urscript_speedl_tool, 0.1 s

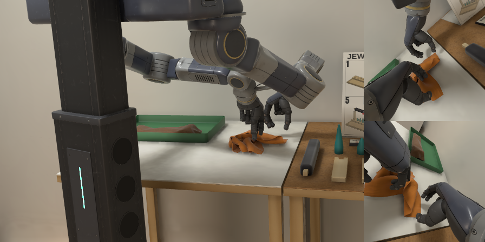R 291 444 1681, 0 100 0, -71 0 71, 44, tips 15 18 124, 23 77 125, 6 76 125, -10 40 66, -21 39 60. L 205 443 1586, 0 100 0, -32 0 -95, 39, tips 15 -20 124, 24 -74 125, 6 -74 125, -10 -40 66, -21 -39 59. Base. Camera 1281, -2 24 97, 100 7 0

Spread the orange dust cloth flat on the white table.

speedl(in_tool([0.000, -0.005, 0.104, 0.00, 0.00, 0.00]), a=5) # right
rq_move(139) # right
set_thumb([0.000, 0.000, 0.000]) # right
set_index([0.000, 0.000, 0.000]) # right
set_middle([0.000, 0.000, 0.000]) # right
set_ring([0.000, 0.000, 0.000]) # right
set_little([0.000, 0.000, 0.000]) # right
speedl(in_tool([0.004, 0.002, 0.102, -0.01, -0.01, 0.04]), a=5) # left
rq_move(152) # left
set_thumb([0.000, 0.000, 0.000]) # left
set_index([0.000, 0.000, 0.000]) # left
set_middle([0.000, 0.000, 0.000]) # left
set_ring([0.000, 0.000, 0.000]) # left
set_little([0.000, 0.000, 0.000]) # left
set_base([0.000, 0.000, 0.00])
